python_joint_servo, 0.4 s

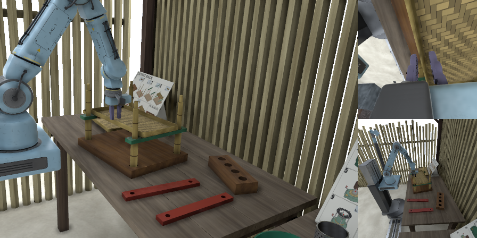R joints 0 26 8 131 -15 27 -91, 436 40 924, 1 0 -100, 99 16 1, 22. Torso joints 538. Base. Camera -94 -1151 1308, 56 78 -28, 82 -57 8
arm.servo_j([0.001, 0.454, 0.131, 2.278, -0.268, 0.469, -1.596])
arm.gripper.move(0.022)
torso.move(0.538)
base.move(0.000, 0.000, 0.000)

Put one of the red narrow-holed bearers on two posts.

arm.servo_j([0.066, 0.248, 0.199, 2.199, -0.287, 0.802, -1.754])
